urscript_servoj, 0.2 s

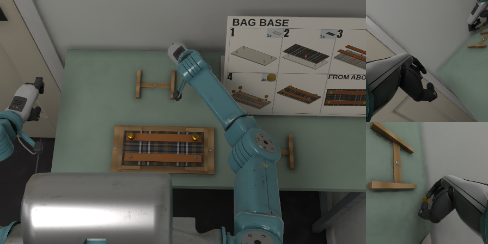R joints 62 9 -59 51 28 -46 -5, 683 -110 19, 26 -31 -91, 76 65 0, 6, tips 18 31 106, 18 60 108, 6 44 67. L joints 38 70 -56 125 4 -44 72, 504 274 119, 41 -7 -91, -89 16 -42, 19, tips 17 -23 106, 17 -70 108, 6 -43 74. Torso joints 308. Base. Camera -52 -124 1310, 39 2 -92, 3 -100 -1
servoj([1.0855, 0.1630, -1.0302, 0.8980, 0.4863, -0.8039, -0.0819]) # right
rq_move(239) # right
set_thumb([0.018, 0.031, 0.106]) # right
set_index([0.018, 0.060, 0.108]) # right
set_middle([0.006, 0.044, 0.067]) # right
servoj([0.6619, 1.2244, -0.9847, 2.1843, 0.0726, -0.7648, 1.2502]) # left
rq_move(205) # left
set_thumb([0.017, -0.023, 0.106]) # left
set_index([0.017, -0.070, 0.108]) # left
set_middle([0.006, -0.043, 0.074]) # left
set_torso([0.308])
set_base([0.000, 0.000, 0.0000])

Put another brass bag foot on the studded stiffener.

servoj([1.0721, 0.2390, -1.0180, 1.1326, 0.4688, -0.9329, -0.0362]) # right
rq_move(245) # right
set_thumb([0.018, 0.031, 0.105]) # right
set_index([0.018, 0.058, 0.107]) # right
servoj([0.6617, 1.2246, -0.9847, 2.1850, 0.0721, -0.7656, 1.2504]) # left
set_thumb([0.017, -0.023, 0.107]) # left
set_index([0.017, -0.070, 0.107]) # left
